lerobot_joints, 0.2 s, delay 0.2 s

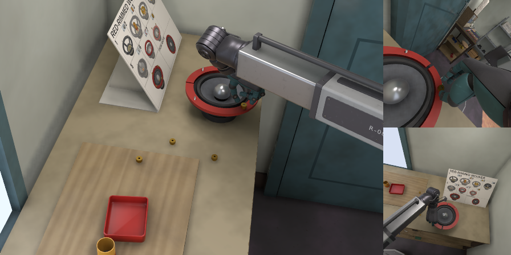R joints 18 86 192 -27 -112 132, 592 -268 133, -1 -1 -100, -90 -43 1, 26, tips 15 27 122, 24 67 123, 6 68 123, -9 31 78, -18 32 70. Torso joints 703. Base. Camera 383 818 1059, 23 -68 -70, -92 -37 7
{"j1.pos": 17.9, "j2.pos": 85.6, "j3.pos": 192.3, "j4.pos": -26.9, "j5.pos": -112.4, "j6.pos": 132.4, "grip.pos": 27, "thumb_x.pos": 14.5, "thumb_y.pos": 27.0, "thumb_z.pos": 122.0, "index_x.pos": 23.8, "index_y.pos": 67.3, "index_z.pos": 123.3, "middle_x.pos": 6.3, "middle_y.pos": 67.9, "middle_z.pos": 122.7, "ring_x.pos": -8.5, "ring_y.pos": 31.4, "ring_z.pos": 78.5, "little_x.pos": -18.3, "little_y.pos": 32.0, "little_z.pos": 70.0, "t1.pos": 703.4, "forward.pos": 0.0, "left.pos": 0.0, "turn_left.pos": 0.0}

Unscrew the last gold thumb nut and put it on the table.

{"j1.pos": 18.0, "j2.pos": 84.6, "j3.pos": 196.7, "j4.pos": -25.9, "j5.pos": -112.4, "j6.pos": 134.8, "grip.pos": 26, "thumb_x.pos": 14.5, "thumb_y.pos": 28.0, "thumb_z.pos": 122.1, "index_x.pos": 23.8, "index_y.pos": 66.3, "index_z.pos": 123.3, "middle_x.pos": 6.3, "middle_y.pos": 67.4, "middle_z.pos": 122.7, "ring_x.pos": -8.5, "ring_y.pos": 31.3, "ring_z.pos": 78.4, "little_x.pos": -18.0, "little_y.pos": 32.4, "little_z.pos": 70.5, "t1.pos": 703.4, "forward.pos": 0.1, "left.pos": 0.0, "turn_left.pos": 0.0}
